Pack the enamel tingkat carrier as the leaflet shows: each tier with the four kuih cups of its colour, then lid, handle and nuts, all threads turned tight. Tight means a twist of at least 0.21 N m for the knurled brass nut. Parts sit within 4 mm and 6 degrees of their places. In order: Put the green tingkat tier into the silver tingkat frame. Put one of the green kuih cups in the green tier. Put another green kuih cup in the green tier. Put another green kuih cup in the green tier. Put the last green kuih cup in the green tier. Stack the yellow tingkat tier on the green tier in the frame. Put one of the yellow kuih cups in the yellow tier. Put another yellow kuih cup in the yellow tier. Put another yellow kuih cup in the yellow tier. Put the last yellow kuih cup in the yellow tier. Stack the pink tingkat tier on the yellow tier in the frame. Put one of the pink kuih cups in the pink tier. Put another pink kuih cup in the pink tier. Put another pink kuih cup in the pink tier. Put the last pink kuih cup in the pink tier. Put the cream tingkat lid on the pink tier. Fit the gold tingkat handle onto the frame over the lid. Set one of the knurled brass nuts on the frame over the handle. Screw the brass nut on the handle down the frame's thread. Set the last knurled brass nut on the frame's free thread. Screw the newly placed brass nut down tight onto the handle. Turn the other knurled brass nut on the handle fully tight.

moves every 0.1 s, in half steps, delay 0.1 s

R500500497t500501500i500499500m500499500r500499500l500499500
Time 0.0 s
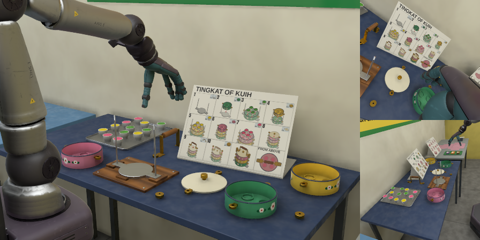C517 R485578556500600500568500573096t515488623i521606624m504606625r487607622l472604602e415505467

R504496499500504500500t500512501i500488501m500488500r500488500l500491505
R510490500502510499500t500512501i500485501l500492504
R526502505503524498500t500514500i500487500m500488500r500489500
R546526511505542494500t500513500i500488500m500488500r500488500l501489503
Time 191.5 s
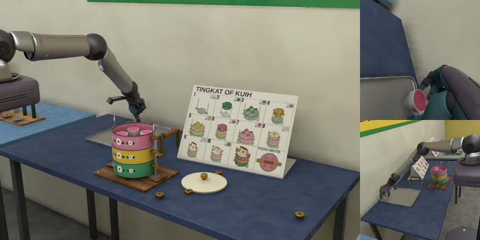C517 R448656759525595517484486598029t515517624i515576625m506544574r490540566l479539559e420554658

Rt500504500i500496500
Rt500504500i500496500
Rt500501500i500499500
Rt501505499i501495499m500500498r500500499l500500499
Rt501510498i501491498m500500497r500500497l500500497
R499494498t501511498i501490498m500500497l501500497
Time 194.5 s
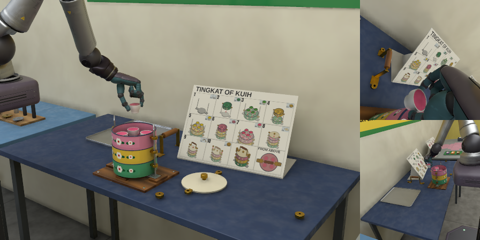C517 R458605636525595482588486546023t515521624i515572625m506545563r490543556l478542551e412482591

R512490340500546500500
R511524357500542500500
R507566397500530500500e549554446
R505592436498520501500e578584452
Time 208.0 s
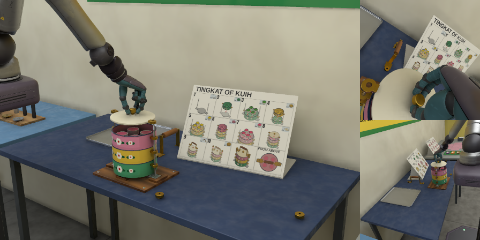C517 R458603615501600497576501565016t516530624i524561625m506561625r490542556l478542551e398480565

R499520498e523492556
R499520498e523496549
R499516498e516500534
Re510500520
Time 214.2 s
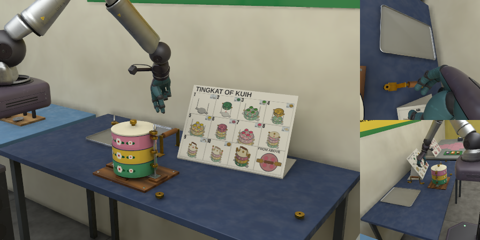C517 R482613652520597488469518593037t515521624i524573626m506573625r490540566l478539560e432491607

R524558605496420486500
R520574586498434489500
R513586564499452491500
R507582538500472496500
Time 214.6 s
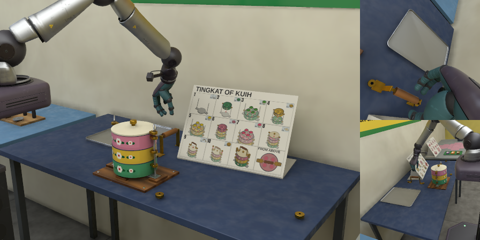C517 R487622670531595497432524570037t515521624i524573626m506573625r490540566l478539560e438506619

R501564518501486497500
R499538505501494497500
hold
R499504498
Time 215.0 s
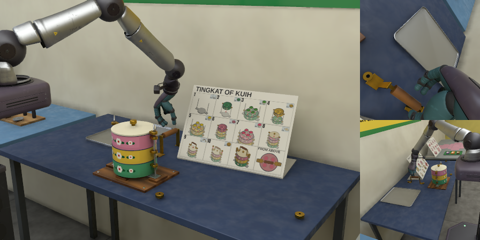C517 R488634675532595501424525560037t515521624i524573626m506573625r490540566l478539560e442517624

hold
hold
R499516498
R501532497
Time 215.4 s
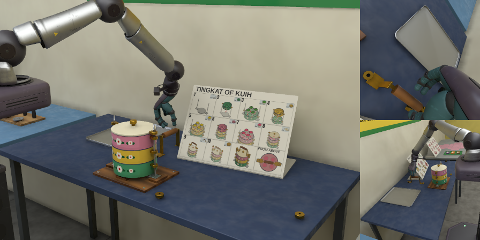C517 R488635675533594501424526560037t515521624i524573626m506573625r490540566l478539559e442518624

R501546497501502502500
R502546499
R499534498
hold
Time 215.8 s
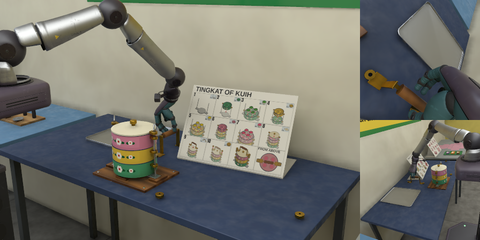C517 R488642675532595501425525561037t515521624i524573626m506573625r490540566l478539560e443523624

hold
hold
Rt500505500i500494500m500495500
hold
Rt500505500i500494500m500495500
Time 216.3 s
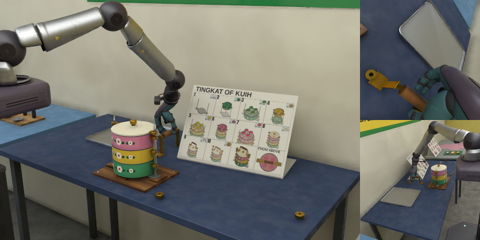C517 R488643675532595501425525561034t515522624i524571626m506571625r490540566l478539560e444524624

Rt500504500i500494500m500495500
Rt500504500i500494500m500495500
Rt500504500i500494500m500495500
Rt500504500i500498500m500494500
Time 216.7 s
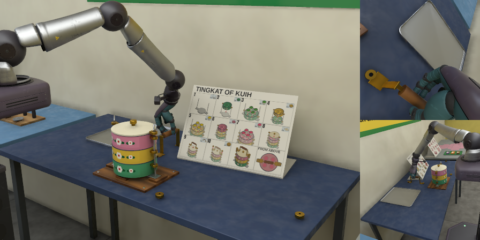C517 R488643675532595501425525561021t515528624i524563626m506564626r490540566l478539560e444524624

Rt500503499i499497499m500498499
Rt501510497i499494498m500497498r500500498l501500499
Rt501516495i499492497m500494496r500500497l501500497
R500496500t501518495i499491497m500492497r500500497
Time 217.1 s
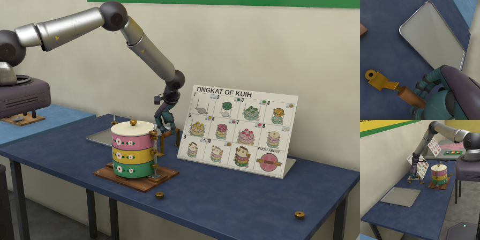C517 R488643675532595501425525561018t515528624i524561626m506562625r490540566l478539559e444524624

R500482500i498490497r500500497l501500497
R499462498m499492497r500500497
R497428499r500500497l501501498
R497396499t502517495r500500497l500500498e473424498
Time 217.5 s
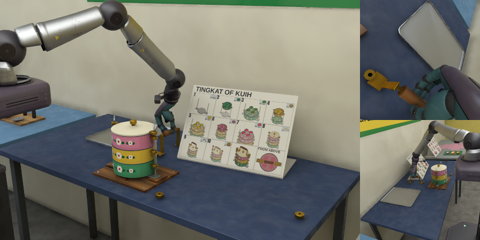C517 R488641675532595501425525561017t515530624i524561626m507562625r490540562l479539556e443523624

R497362499
R497342499r500501497l500500498
R497330499
R498326497
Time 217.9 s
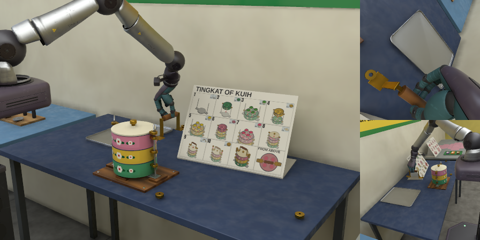C517 R488622675533595501425525561017t515530624i524561626m506562625r490540559l479540553e439509622

R497324495500502500500r500501499l500501499
R494326490500506500500
R482334471500522500500
R471350448498542501500r499501499l500501499e413398464
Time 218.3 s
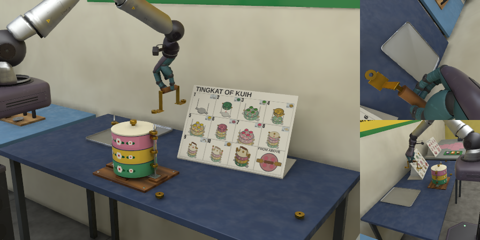C517 R488594675533594501425525562017t515530624i524561626m506562625r490541557l478541552e430493618

R458388418498564501500
R446428399498578501500
R442466388500586500500
R441486384500590500500
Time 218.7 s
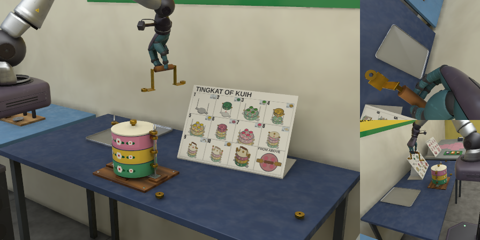C517 R482574664531594491447526581017t515530624i524561626m506562625r490542556l478542551e415476611

R443496383500590500500
R443498383498590501500
R441500384498590501500
R441500384498590501500
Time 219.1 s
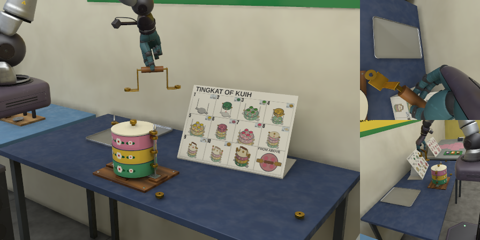C517 R473572644523595477493525596017t515530624i524561626m506562625r490542556l478542551e399466604

R443506383500590500500
R446516388499586498500
R455546406499572498500
R468572431498552501500
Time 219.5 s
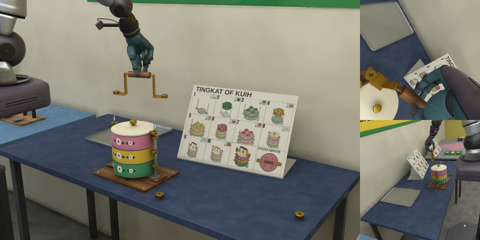C517 R463573625508595469540526588017t515530624i524561626m506562625r490542556l478542551e385461600

R481580460498530501500
R492568479
R496542493
hold
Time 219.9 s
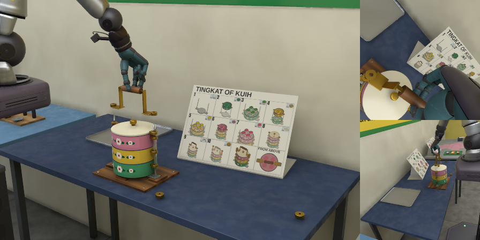C517 R459585616501594467560526576017t515530624i524561626m506562625r490542556l478542551e388462601

hold
hold
hold
R501510497500502500500
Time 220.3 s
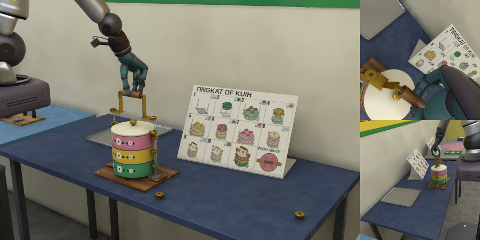C517 R459587616501594467560526576017t515530624i524561626m506562625r490542556l478542551e390462601

R502520496499504503500
R502526496
R503524498
R502524499
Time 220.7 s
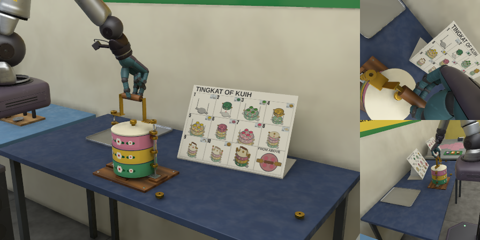C517 R459591616499594466561527574017t515530624i524561626m506562625r490542556l478542551e392463602

R500520500
R499514498
hold
hold
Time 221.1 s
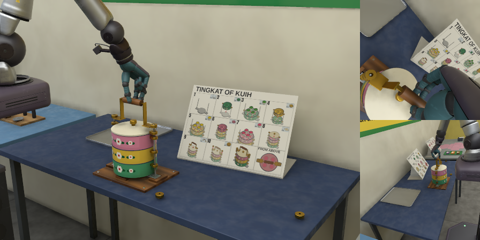C517 R459594616499594466561527574017t515530624i524561626m506562625r490542556l478542551e396465602

hold
R497508499
R497516499502498499500
R496522498
R498520497
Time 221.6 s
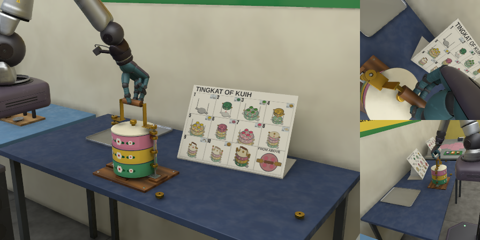C517 R459595616499594466561527575017t515530624i524561626m506562625r490542556l478542551e397465601

R499514498
hold
R497502499
hold
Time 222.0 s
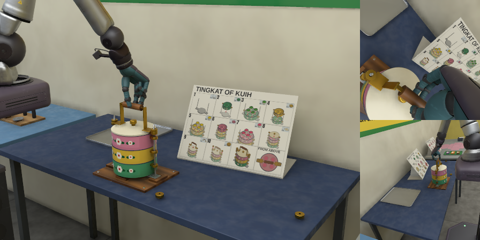C517 R459598616500594467560527575017t515530624i524561626m506562625r490542556l478542551e400466599

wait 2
Rt501509498i499495499m500496499
R497498499t500499500i500499500m500499500
R499486498t500498500i500502500m500502500
R499470498t500496500i500504500m500504500
R499444498t500492499i500512499m500510499r500499502l500499501
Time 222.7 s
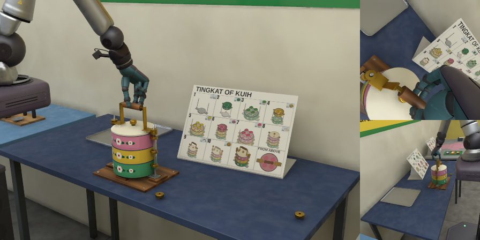C517 R459598616499594467560527575020t515527625i524562626m506563626r490542556l478542551e400466599

R499426498t500494500m500509500r501497503l501497503
R497426499i500506500r500499506l501498505
R499440498i500501500r500500504
R499462498r500500503l500500502
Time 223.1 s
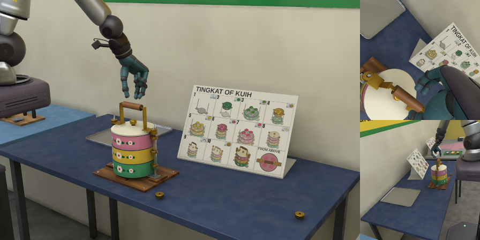C517 R459588616500594467560526575037t515521624i524573625m506572625r490540560l479539554e390463601

Rr500500502l500500502
Rr500500502
Rr500500502l501500502
Rr500500502
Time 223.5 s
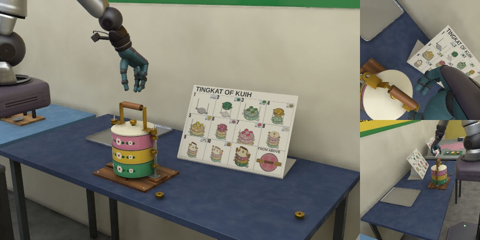C517 R459583616500594467560527575037t515521624i524573625m506573625r490540564l478539558e386461601

Rr500500502l500500502
B499498500
Rl500500501 B496490500
B492479500
B488468500
